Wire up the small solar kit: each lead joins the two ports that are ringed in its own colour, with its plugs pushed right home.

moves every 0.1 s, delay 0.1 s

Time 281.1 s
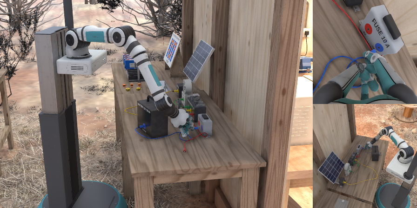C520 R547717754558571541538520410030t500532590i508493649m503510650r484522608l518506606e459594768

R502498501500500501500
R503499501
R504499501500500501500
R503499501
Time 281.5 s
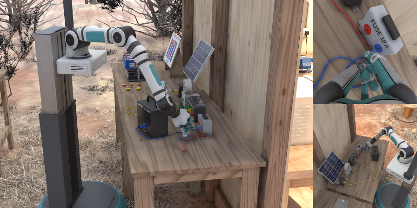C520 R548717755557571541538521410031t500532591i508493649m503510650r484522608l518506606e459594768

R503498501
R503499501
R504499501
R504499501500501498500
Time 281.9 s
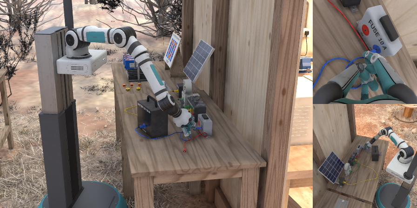C520 R550717755557572541538521410030t500532591i508493649m503510650r484522608l518506606e460595769

R505498501500503495500
R505499502501504492500
R505500502502506490500i501506500m504496500
R506500502502506490500i504506501m506497501
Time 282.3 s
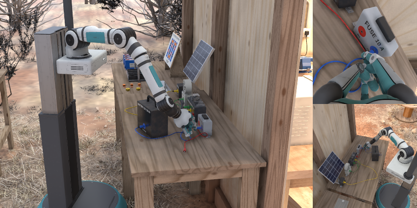C520 R552717755564566539536519409030t500532590i504491647m498509648r484522608l518506606e460596769

R507499502501505491500i506506502m507499502
R506498501500503494500i508506503m509500502
Rm510501503
R504498501
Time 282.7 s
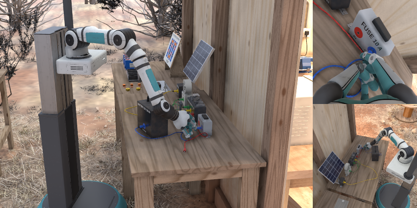C520 R553717755572559536532517407030t500532591i501490646m496508646r484522608l518506606e460597768

hold
hold
R501498501
R499499501
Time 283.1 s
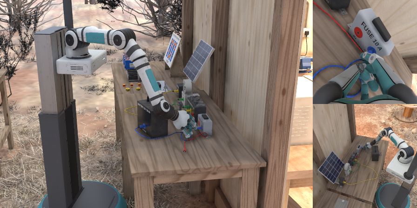C520 R553717755572559536532517407030t500532590i502491646m497509647r484522608l518506606e460597768

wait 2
R501498501
hold
Ri508497501m505507501
hold
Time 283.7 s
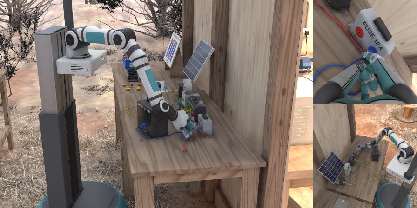C520 R552717755572559536532517407030t500532591i504492647m499510648r484522608l518506606e460597768

hold
Ri508497501m505507501
Ri509500500m507505500
Ri509502500m509504500
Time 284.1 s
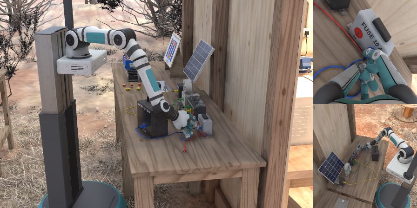C520 R553717756573559536532517407036t500532590i513489648m505518649r484522608l518506606e460597768

Ri510502500m509504500
Ri509501500m508504499
Ri509500499m507505499
Ri508499499m506506499
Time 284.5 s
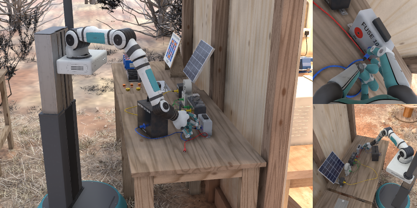C520 R553717755573559536532517407041t500532591i524491648m515522648r484522608l518506606e460597768

Ri508498499m505505499
Rm503504499
hold
R499498500500499501500
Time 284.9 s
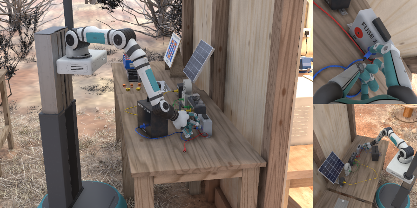C520 R553717755573559536532517407046t500532590i532489647m520527647r484522608l518506606e460597768

R501490495499496507500
R502482490498492513500
R503479488498491515500
R501484490498493513500
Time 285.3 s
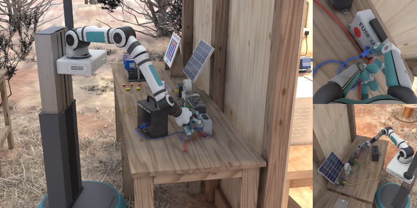C520 R553713753562568540537520409047t500532591i533489647m520528646r484522608l518506606e460595768

R500490495499496507500
R499496499
hold
hold
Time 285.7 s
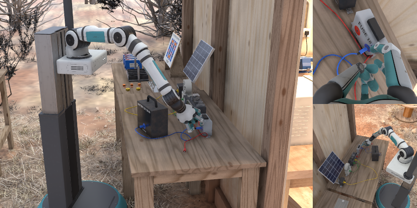C520 R553710751553574542539522411046t500532590i533489647m520528646r484522608l518506606e460594769

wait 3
R497506504500500499500
R494513508500500497500
R492517509500500496500
R493516509500501496500
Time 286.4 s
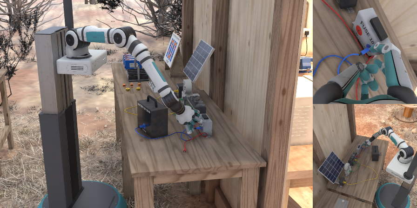C520 R553713752555572542540522411046t500532591i533489647m520528646r484522608l518506606e460595769

R494514508500501496500
R494511507500500497500
R496506503500500498500
R498501501
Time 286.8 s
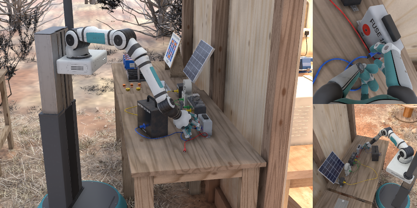C520 R550719755559569542540520411047t500532590i533489647m520528646r484522608l518506606e460598768

hold
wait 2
Ri491503500m495493501
Ri492503501
Ri492503501m495493501
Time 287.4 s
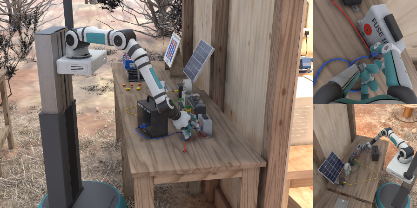C520 R550720755559569542540519411046t500532590i532489647m520527647r484522608l518506606e460598768

Ri492503501m495493501
Ri492503500m495493500
Ri492503500m495493500
Ri492503500m495493500
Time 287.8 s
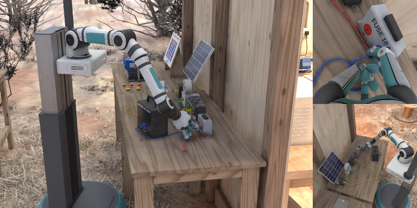C520 R550720755559569542540519411039t500532590i522493648m514519648r484522608l518506606e460598768

Ri492503500m495493500
Ri492503499m496493499
Ri492504499m496492499
Ri493505499m497492499
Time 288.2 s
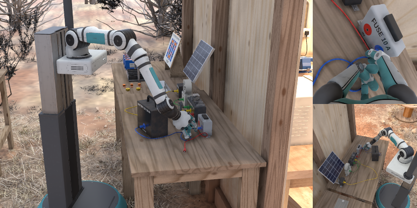C520 R550720755559569542540519411034t500532591i515494649m509514649r484522608l518506606e460598768

Ri492507498m497490498
Ri492507496m497489496
Rm498489496
R501499501500501499500
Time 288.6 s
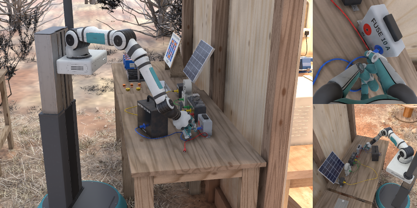C520 R550719755559569542540519411033t500532590i512494651m507512651r484522608l518506606e460598768

R503497502501502498500
R504496502501504496500
R505496502501505494500
R506497502501505494500
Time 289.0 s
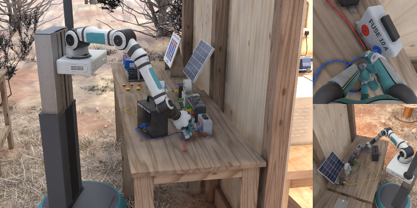C520 R551719755563567540538519409030t500532591i508493649m503510649r484522608l518506606e460598768

R507497502501505495500i500509499m505493499
R506497502500503496500i503509500m508495500
R505498502i506509502m510496502
Ri507508502m511497502
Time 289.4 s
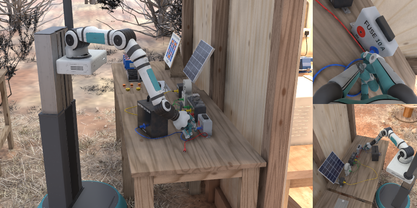C520 R552718756569562537533518407029t500532590i503491646m498509647r484522608l518506606e460598768

hold
hold
R507496501
R510495501
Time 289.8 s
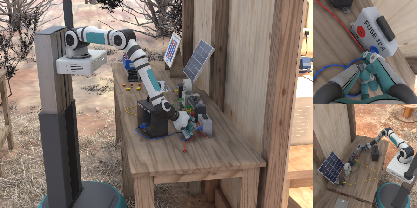C520 R553719756570562537533518407029t500532591i503491646m498509647r484522608l518506606e460598768

R512494501
R512494501
R513495502
R514495502
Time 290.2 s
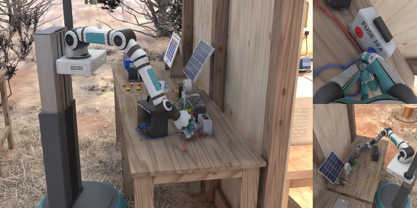C520 R554718755569562537533518407030t500532590i499490644m494507645r484522608l518506606e460598769

R511497502
hold
hold
R512497502
R514496503
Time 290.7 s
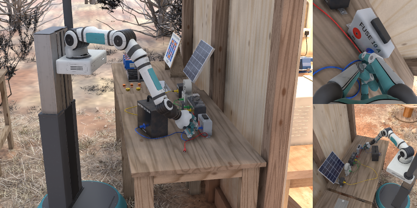C520 R555717755569562537533518407030t500532591i499489643m493507644r484522608l518506606e461599769

R514497503
hold
hold
R507499503
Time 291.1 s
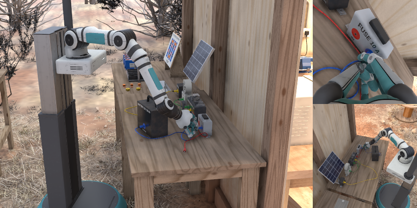C520 R556717755569562537533518407031t500532590i496488642m490506643r484522608l518506606e461599769

R503500503
R499501502
R497501502
R495501502
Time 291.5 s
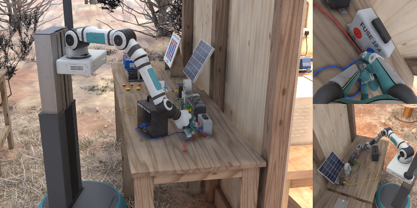C520 R555717755570562537533518407030t500532591i501490645m495508645r484522608l518506606e461598769

R494501502
R492501502i502508500m507494500
R492501501i497507498m503491498
R494500501500500500500i494505497m499490496
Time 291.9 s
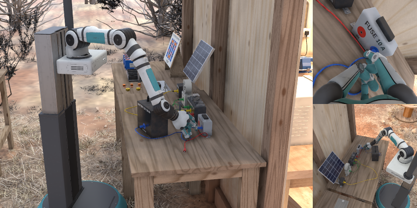C520 R551718756570561537533517407032t500532590i511494650m505512650r484522608l518506606e460597768

hold
hold
R497499500i508497501m505507501
Ri508498501m506506501
Ri508499501m506506501
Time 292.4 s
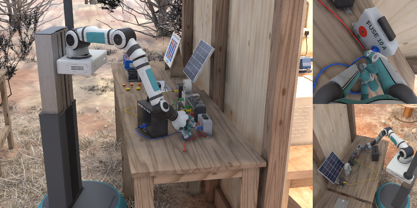C520 R551719756570561537533518407033t500532591i514494651m507512651r484522608l518506606e460596768

Ri508499500m506506500
Ri508498500m505506500
Ri508498500m505507500
Ri508498499m505507499
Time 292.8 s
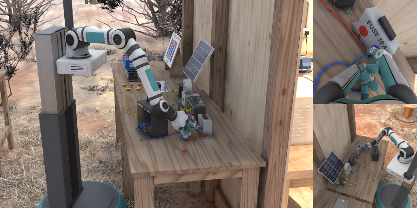C520 R550719756570561537533518407039t500532590i523492651m513519651r484522608l518506606e459596768

Ri508498499m505507499
Ri508498499m505506499
Ri506498498m505506498
Ri502499498m503503498
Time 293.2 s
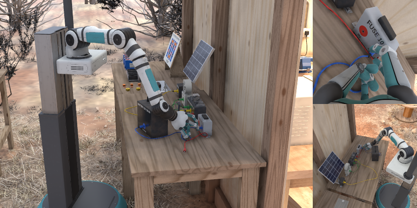C520 R550719756570561537533518407045t500532590i532490650m519527650r484522608l518506606e459596768

Ri499500497m500500497
R499497499500501500500
R497488492500503502500
R497479483500506506500
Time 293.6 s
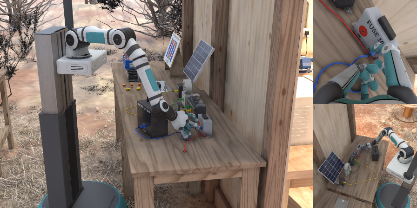C520 R550718756570561536533518407047t500532591i533489647m521528647r484522608l518506606e459596768

R501480474501514512500
R507488468500521516500
R508494470499523516500
R506497474499523515500
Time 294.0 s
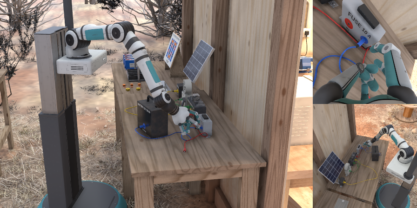C520 R551712746567570526516522404046t500532590i533489647m520528647r484522608l518506606e458588769

R501498480499521513500
R497496483498519511500
R493496486498518509500
R492495489498517508500
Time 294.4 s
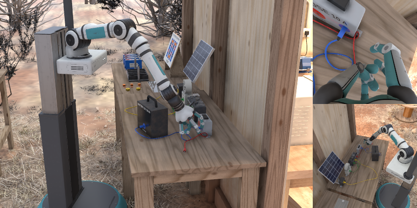C520 R552712735555583505480519404047t500532591i533489647m520528647r484522608l518506606e460585772

R491496490498516508500
R491494490498515506500
R490495490499515505500
R490496489500516505500
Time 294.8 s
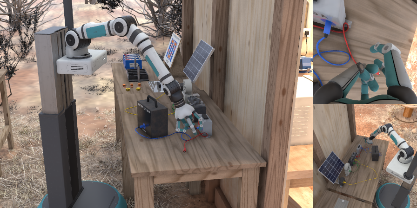C520 R549710728544589489453512413046t500532590i533489647m520528647r484522608l518506606e460581775

R491497489500518505500
R491499489501519505500
R490501489501520506500
R488503489500522507500
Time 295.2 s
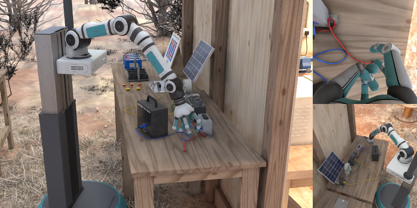C520 R545709723533592480431508428047t500532591i533489647m520528647r484522608l518506606e461581776

R488503490499524508500
R489503490497526509500
R490503490495526509500
R492504491493523507500
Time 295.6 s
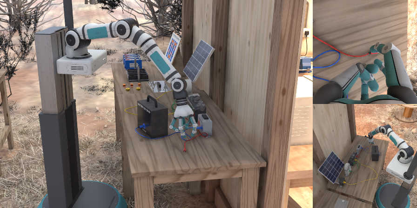C520 R540711718513595470410498456046t500532590i533489647m520528647r484522608l518506606e463587777

R494506493493518505500
R496510496495512503500
R498512498497507501500
R499507499498504500500
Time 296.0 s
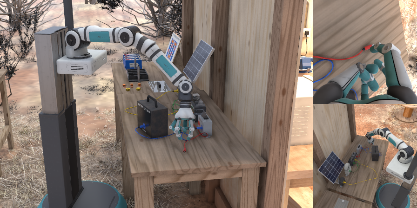C520 R537714715496592461402488482047t500532591i533489647m520528647r484522608l518506606e466597779

hold
hold
hold
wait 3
R500507501
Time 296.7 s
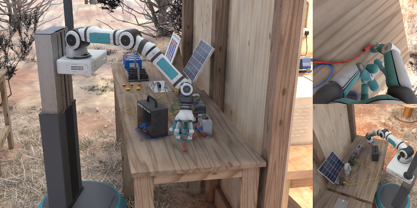C520 R537716714494591460402488486047t500532590i533489647m520528647r484522608l518506606e467600779

R501515501500499500500
R501520502
R502517501
R501514501
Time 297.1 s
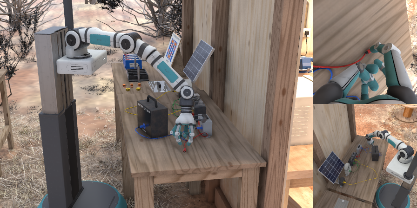C520 R538721715494591460402487485047t500532591i533489647m520528647r484522608l518506606e467606779

R499509501
R498505501
R499500500
hold
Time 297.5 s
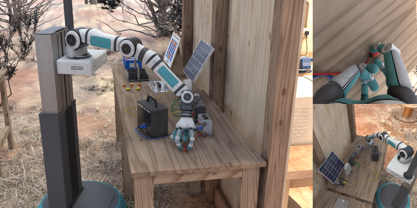C520 R538726715494591460402487485046t500532590i533489647m520528647r484522608l518506606e467611779

hold
Ri491503501m494492500
Ri492503501m495493501
Ri492503501m495493501
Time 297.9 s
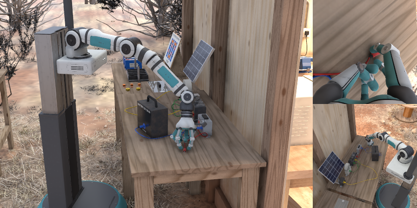C520 R538726715495591460402488485044t500532591i530490647m518525647r484522608l518506606e467611779

Ri492503501m495493501
Ri492503500m495493500
Ri492502500m495493500
Ri492502500m495493500
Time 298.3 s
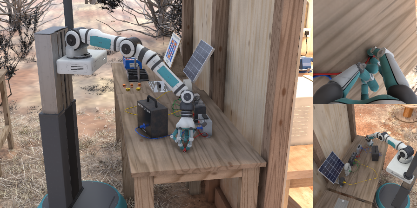C520 R538726715495591459402488485038t500532590i521493649m513518648r484522608l518506606e467611779

Ri492502500m495493500
Ri492502499m495493499
Ri490502498m494492498
Ri490502497m494491497
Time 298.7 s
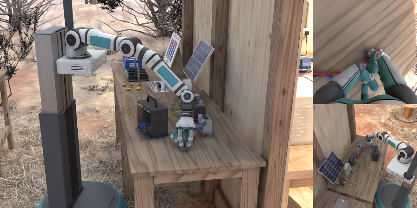C520 R538725714495591459402488485035t500532591i516495650m510514650r484522608l518506606e467610779

Ri493501498m495492497
hold
hold
hold
